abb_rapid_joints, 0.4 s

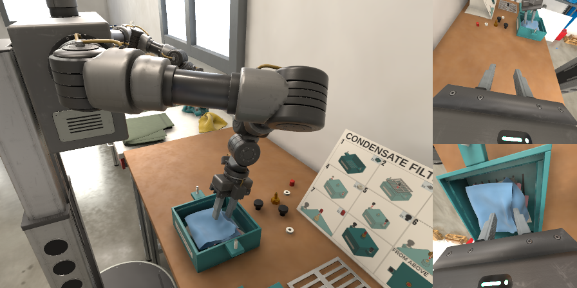R joints 88 34 -124 117 -64 0 -107, 344 -269 889, -31 -3 -95, 95 9 -31, 36. L joints 79 61 -102 100 -30 36 48, 487 240 1015, -2 -85 -53, -100 1 1, 40. Torso joints 831. Base. Camera 81 -813 1454, 36 80 -48, 91 -41 0
T_ROB_R: MoveAbsJ [87.8,34.5,-124.2,116.7,-63.9,0.4,-106.9], vmax, fine, tool0;
T_ROB_R: g_MoveTo 36.3;
T_ROB_L: MoveAbsJ [78.9,60.7,-101.9,100.3,-30.4,35.6,48.1], vmax, fine, tool0;
T_ROB_L: g_MoveTo 40.0;
Set_torso [831.5];
Set_base [0.0,0.0,0.0];

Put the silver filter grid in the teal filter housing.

T_ROB_R: MoveAbsJ [91.5,35.6,-122.8,119.4,-65.9,3.3,-105.1], vmax, fine, tool0;
